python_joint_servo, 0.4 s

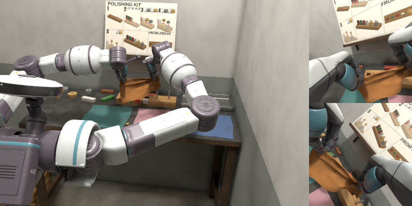R joints -27 113 92 97 86 -62 3, 856 -390 1011, 27 -9 -96, 86 46 20, 0, tips 20 45 154, 26 64 155, 6 64 154. L joints 148 3 -81 92 55 -107 112, 785 -230 1008, 30 -13 -94, -86 -47 -21, 0, tips 21 -51 152, 29 -68 155, 6 -72 152. Torso joints 169. Base. Camera -720 -499 1582, 90 5 -43, 7 -100 3
right.servo_j([-0.476, 1.981, 1.604, 1.697, 1.502, -1.078, 0.055])
right.gripper.move(0.000)
right.move_thumb(0.020, 0.045, 0.154)
right.move_index(0.026, 0.064, 0.155)
right.move_middle(0.006, 0.064, 0.154)
left.servo_j([2.586, 0.045, -1.413, 1.599, 0.955, -1.873, 1.946])
left.gripper.move(0.000)
left.move_thumb(0.021, -0.051, 0.152)
left.move_index(0.029, -0.068, 0.155)
left.move_middle(0.006, -0.072, 0.152)
torso.move(0.169)
base.move(0.000, 0.000, 0.000)

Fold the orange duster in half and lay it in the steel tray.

right.servo_j([-0.476, 1.981, 1.604, 1.696, 1.504, -1.078, 0.054])
right.move_thumb(0.024, 0.072, 0.145)
right.move_index(0.028, 0.046, 0.148)
right.move_middle(0.007, 0.057, 0.151)
left.move_thumb(0.024, -0.068, 0.145)
left.move_index(0.029, -0.053, 0.149)
left.move_middle(0.007, -0.070, 0.152)
base.move(0.086, 0.016, -0.226)
